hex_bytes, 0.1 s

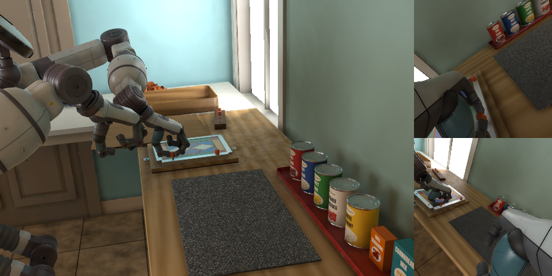R -243 420 1040, -8 98 15, 86 -1 51, 18, tips 24 31 134, 25 86 135, 9 54 92. L -153 599 1427, 6 100 1, -98 6 -19, 2, tips 24 -41 133, 27 -71 135, 8 -56 78. Camera 641, -2 35 94, 100 6 0

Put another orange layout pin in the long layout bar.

800800800800800800D738008008008008008008008008008007FE81C800800800FFF800800800800800800800800800
